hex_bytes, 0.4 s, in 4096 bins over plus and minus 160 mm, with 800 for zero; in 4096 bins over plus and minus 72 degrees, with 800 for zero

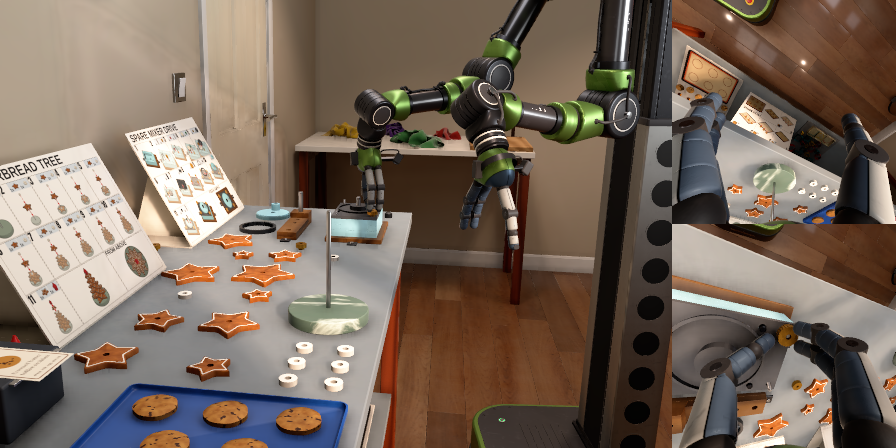R 90 364 1609, 7 95 -29, 22 -30 -93, 20, tips 0 -19 145, 12 18 147, -12 18 146. L 287 319 1207, 0 100 0, 35 0 -94, 126, tips 0 75 145, 12 -74 147, -12 -74 147. Base. Camera 1302, 0 25 97, 100 -1 0

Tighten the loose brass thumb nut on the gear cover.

8018027FD8018057FFEAA8008487FF8007BA8008007CF80C800800800800800800000800800800800800800800800800800800800
